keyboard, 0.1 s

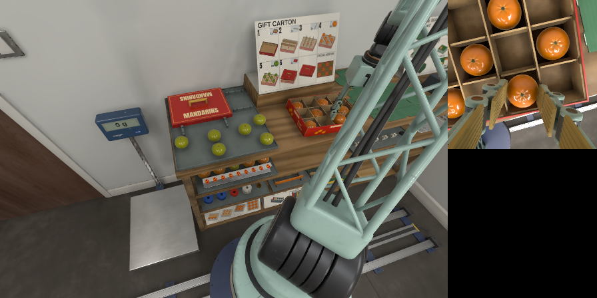R 519 569 634, 0 100 0, 99 0 -17, 51. Camera 640, 0 79 61, 100 0 0

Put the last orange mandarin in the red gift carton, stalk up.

> x2
